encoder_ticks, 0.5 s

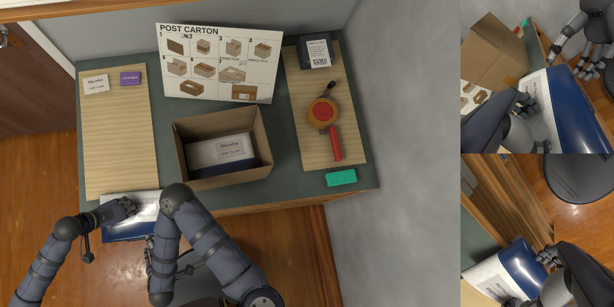R joints 89 -11 -129 126 40 -94 -31, 354 17 850, 98 4 -21, -22 2 -98, 77, tips 15 0 125, 21 91 126, 4 93 125, -13 94 122, -27 91 108. L joints 51 40 -61 106 81 -66 -45, 474 75 859, 15 -1 -99, 9 100 0, 55, tips 14 -13 124, 20 -83 126, 5 -82 125, -12 -79 122, -27 -80 109. Torso joints 673. Base. Camera 262 -232 2034, 20 -10 -97, -44 -90 0
3062,1922,585,3482,2503,982,1693,77,15,0,125,21,91,126,4,93,125,-13,94,122,-27,91,108,2631,2504,1354,3249,2972,1301,1536,55,14,-13,124,20,-83,126,5,-82,125,-12,-79,122,-27,-80,109,673,0,0,2048

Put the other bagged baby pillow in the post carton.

3004,1912,553,3457,2438,948,1678,78,15,0,125,21,93,126,4,93,125,-13,94,122,-28,95,107,2633,2504,1352,3248,2977,1298,1536,52,15,-14,124,21,-82,126,4,-80,125,-12,-76,122,-27,-78,109,671,0,0,2048
